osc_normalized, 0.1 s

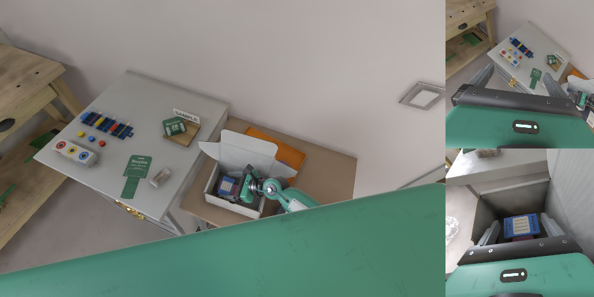R 438 -94 56, 43 71 -57, 85 -52 -1, 91. L 417 480 506, 76 -11 -64, -7 -99 9, 110. Base. Head -11 57. Camera 121 -12 837, 53 -11 -84, -20 -98 0

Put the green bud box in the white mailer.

[-0.011, -0.006, 0.118, -0.015, 0.004, 0.007, -0.66, 0.000, 0.000, 0.000, 0.000, 0.000, 0.000, -1.00, 0.000, 0.000, 0.000, 0.000, 0.000]
